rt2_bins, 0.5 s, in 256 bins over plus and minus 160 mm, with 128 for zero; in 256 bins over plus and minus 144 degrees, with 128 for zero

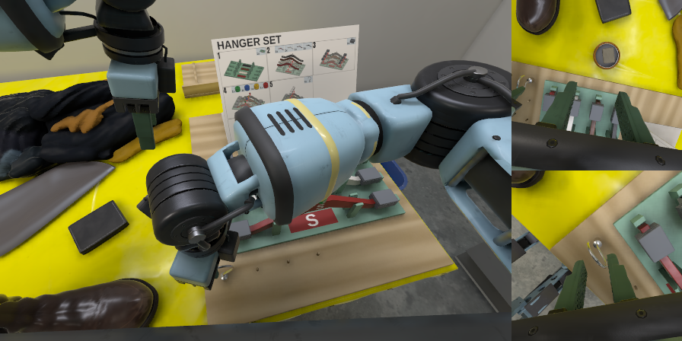R 317 63 124, -1 0 -100, 97 -24 -1, 27. L 479 160 285, -4 22 -98, 98 20 0, 48. Base. Head -2 52. Camera 196 -3 533, 61 -2 -79, -4 -100 0

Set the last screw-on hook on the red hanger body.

0 127 124 85 128 128 129 193 128 128 128 128 128 128 143 128 128 128 128 128
